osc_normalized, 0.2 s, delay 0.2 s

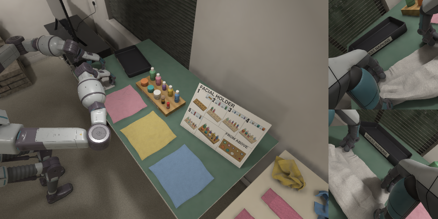R 745 13 28, 1 0 -100, 99 16 0, 57, tips 21 19 153, 30 96 155, 6 96 154. L 769 213 26, 0 0 -100, -98 18 1, 57, tips 21 -19 153, 30 -96 155, 6 -97 154. Base. Camera 469 -1044 1054, 36 48 -80, 79 -61 -1

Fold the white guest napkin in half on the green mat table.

[0.000, 0.000, 0.000, 0.000, 0.000, 0.000, 0.05, 0.000, 0.000, 0.000, 0.000, 0.000, 0.000, 0.000, 0.000, 0.000, 0.000, 0.000, 0.000, 0.000, 0.000, 0.000, 0.05, 0.000, 0.000, 0.000, 0.000, 0.000, 0.000, 0.000, 0.000, 0.000, 0.000, 0.000, 0.000]
